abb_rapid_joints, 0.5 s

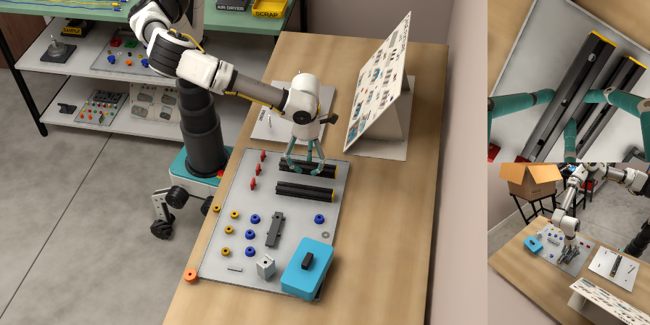R joints -57 133 34 79 -62 64 -83, 590 -357 69, 0 0 -100, 14 -99 0, 34, tips 0 -25 200, 19 13 200, -19 13 199. Torso joints 357. Base. Camera 1020 -1484 1375, -34 60 -72, 91 40 -9
MoveAbsJ [-57.0,132.8,33.7,79.3,-61.6,64.3,-82.7], vmax, fine, tool0;
g_MoveTo 34.1;
Set_thumb [0.0,-24.8,200.3];
Set_index [19.4,12.6,200.0];
Set_middle [-18.5,12.7,199.2];
Set_torso [357.0];
Set_base [0.0,0.0,0.0];

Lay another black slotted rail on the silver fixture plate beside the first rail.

MoveAbsJ [-47.9,134.5,32.7,96.4,-63.6,63.7,-67.2], vmax, fine, tool0;
g_MoveTo 19.5;
Set_thumb [0.0,-5.9,195.2];
Set_index [12.7,0.0,197.0];
Set_middle [-12.6,0.1,195.7];
